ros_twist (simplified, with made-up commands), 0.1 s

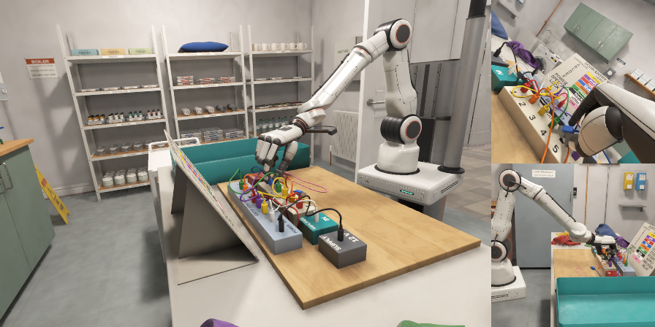R 680 -91 96, 43 0 -90, 90 12 43, 6, tips 21 47 177, 22 86 178, 9 62 106, -14 57 94, -30 55 84. Base. Camera 1194 536 388, -53 -80 -29, -82 57 -6

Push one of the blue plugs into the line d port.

twist: {linear: {x: 0.000, y: 0.000, z: 0.000}, angular: {x: 0.00, y: 0.00, z: 0.00}}
gripper: {position: 0.000}
thumb: {thumb_x: 0.001, thumb_y: 0.009, thumb_z: 0.000}
index: {index_x: 0.005, index_y: -0.018, index_z: 0.001}
middle: {middle_x: 0.000, middle_y: 0.000, middle_z: 0.000}
ring: {ring_x: 0.000, ring_y: 0.000, ring_z: 0.000}
little: {little_x: 0.000, little_y: 0.000, little_z: 0.000}
cmd_vel: {linear: {x: 0.000, y: 0.000}, angular: {z: 0.00}}
